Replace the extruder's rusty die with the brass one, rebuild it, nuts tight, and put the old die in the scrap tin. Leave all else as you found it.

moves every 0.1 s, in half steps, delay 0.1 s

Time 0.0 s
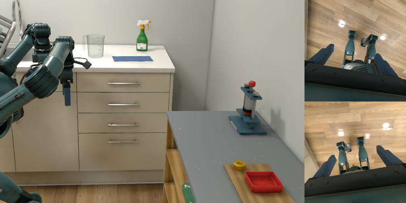C521 R422645627500600500526500404110e420602553 L390644678500600501526500404110e364606747

hold
R500496500 L500496500
R500488500e500488500 L500488500e500488500
R500478500e500476500 L500478500e500476500
R500468500e500466500 L500468500e500466500
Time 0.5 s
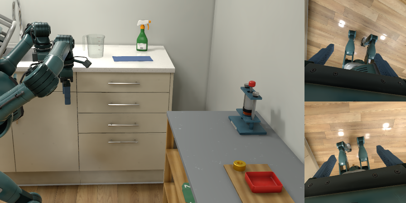C521 R422642627500600500526500404110e420600553 L390642678500600501526500404110e364604747

R500458500e500462500 L500460500e500460500
R500450500e499456502 L500450500e501456498
R500448500e499456502 L500448500e501456498
R500454500e500458500 L500454500e500458500
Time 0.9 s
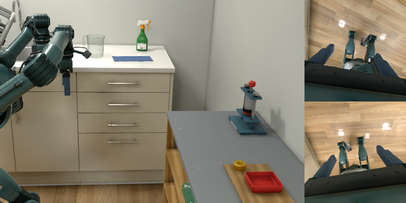C521 R423632627500600500526500403110e420591553 L390631678500600501526500404110e364594747

R500460500e500458500 L500460500e500458500
R500460500e500458500 L500460500e500458500
R500458500e500458500 L500458500e500458500
R500462500e500458500 L500460500e500458500
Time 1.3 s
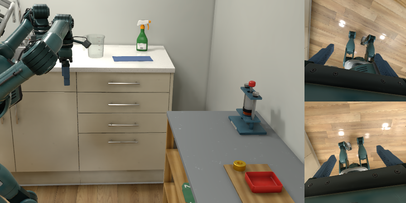C521 R423622627500600500526500404110e420581553 L390622678500600501526501404110e364585747

R500462500e500458500 L500460500e500458500
R500458500e500458500 L500458500e500458500
R500456500e500458500 L500458500e500458500
R500458500e500458500 L500458500e500458500
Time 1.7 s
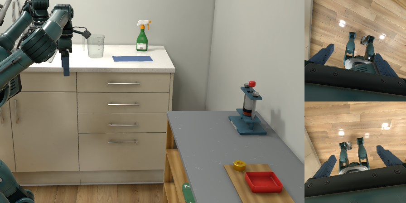C521 R423613627500600500526500403110e420572553 L390613678500600501526500404110e364576747

R500458500e500458500 L500458500e500458500
R500460500e500458500 L500460500e500458500
R500458500e500458500 L500458500e500458500
R500460500e500460500 L500460500e500460500
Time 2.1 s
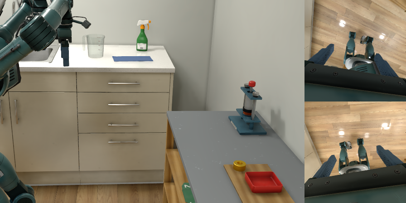C521 R423604627500600500526500404110e420563553 L390604678500600501526501404110e364567747

R500460500e500460500 L500460500e500460500
R500462500e500460500 L500462500e500460500
R500468500e503462499 L500468500e501462503
R500480500e503472499 L500480500e501472503
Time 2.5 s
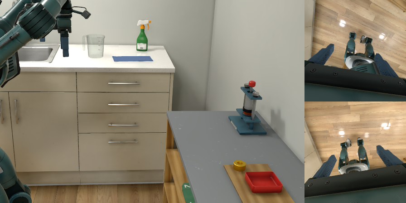C521 R422596627500600500526500404110e420554553 L390596678500600501526500403110e364558747

R500492500e501486498
L500498500
R500498500
hold
hold
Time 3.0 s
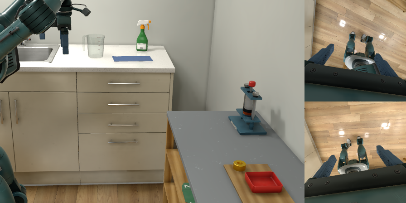C521 R422595627500600500526500403110e420552553 L390595678500600501526500404110e364556747

hold
B503500502
B510499506
B518498511
B527498516
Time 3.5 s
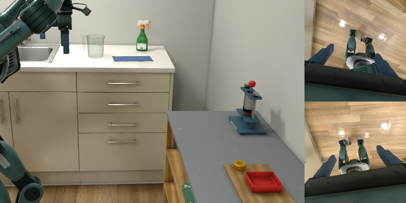C521 R425595628500600500527500404110e425552555 L392594679501600501527500404110e366556748

B535498521
B542497525
B548496529
B554496532
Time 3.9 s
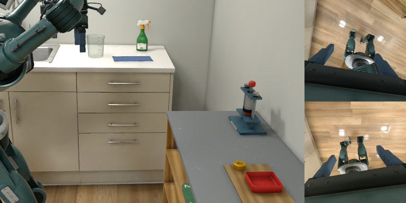C521 R441595638500600500534500406110e448552565 L405595686500600501534500406110e375556754

B559496535
B563496538
B566497540
B568497542
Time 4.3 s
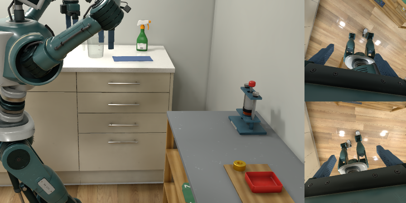C521 R465595655500600500544500410110e481552585 L424595699500600501544500410110e387556763

B570496542
B570496542
B569496542
B568496541
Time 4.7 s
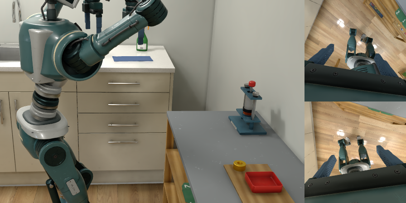C521 R491595678500600500555500417110e516552611 L444595717500600501555501417110e399556776

B565496539
B561496537
B556497534
B551497531
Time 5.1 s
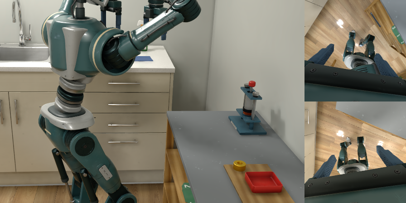C521 R512595703500600500565500424110e543552638 L461595736500600501565500424110e409556788

B545497527
B538497523
B531497519
B523498514
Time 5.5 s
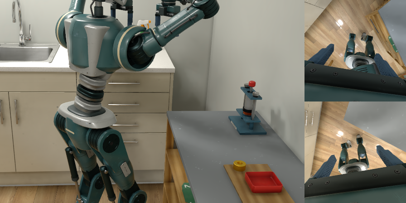C521 R524595721500600500570500429110e559552656 L471595750500600500570500429110e414556797

B515499509
B507500504
hold
hold
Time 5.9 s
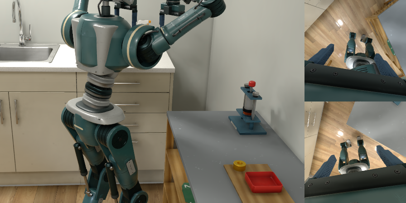C521 R527595726500600500572500431110e563552661 L473595754500600500572500431110e415556799

hold
hold
R526510492500532500460
R550520483500564500460
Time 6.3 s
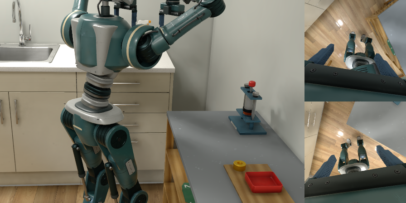C521 R527595726500600500570500429110e563553659 L473595754500600501572500431110e415556799

R566526476500588500460e508510451
R571528475500600500460e506508448
R568528476500606500460e504508451
R567528477500608500462e502510457
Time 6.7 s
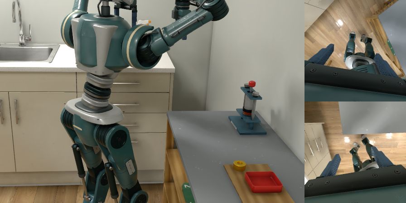C521 R542601721500600500509500400075e565555648 L473595754500600501572500431110e415556799

R565526478500608500500e501510463
R562524479498606499500e501508468
R559524479499606497500e500506472
R556524480501608498500e499506474
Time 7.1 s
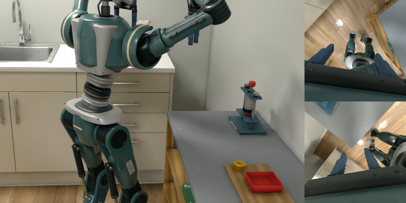C521 R555607716499600500434499425042e565557641 L473595754500600501572500431110e415556799

R556522480500608500500e498506476
R556522480500606500500e504516481
R555522482498606499500e509524485
R555524482498608499500e511528486
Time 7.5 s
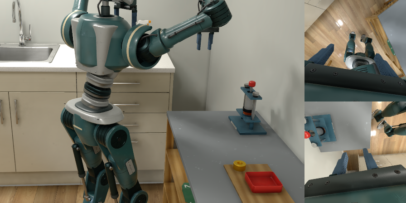C521 R568612712499600500400499496042e566561636 L473595754500600501572500431110e415556799

R555524482499608497500e511528486
R555522482501608498500e511528486
R554522481500608500500e510528487
R554524481500606500500
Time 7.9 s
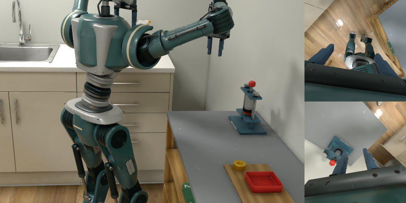C521 R580616708500600500429499570042e568567633 L473594754500600501572500431110e415556799

R555524482498606499500e507524492
R556524480498608499500
R556524480499608497500
R558524481499608497500e507520497
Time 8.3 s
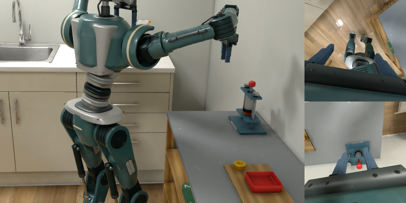C521 R592622704499600500501500600042e569571632 L473595754500600501572500431110e415556799

R558524481501608498500
R560526478501606498500
R562526479500606500500e507518504
R565528478500608500500
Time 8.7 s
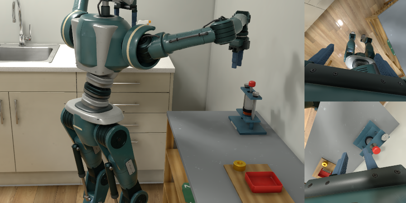C521 R605627699500600500573500568042e571575633 L473595754500600501572500431110e415556799

R567532477498608499500
R567532477499604497500
R562530479501590498500
R551528482501572498500
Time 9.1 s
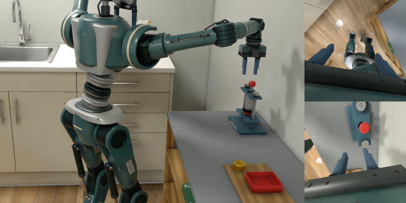C521 R620634695500600500600500496042e573578636 L473595754500600501572500431110e415556799

R528518489498542499500
hold
hold
hold
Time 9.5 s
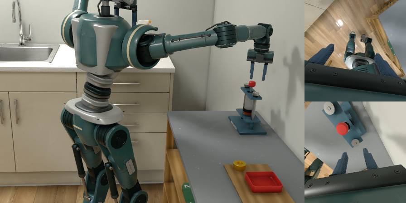C521 R625637693500600499595500470042e573579638 L473595754500600501572500431110e415556799

hold
R502500501
R502514504
R507540509
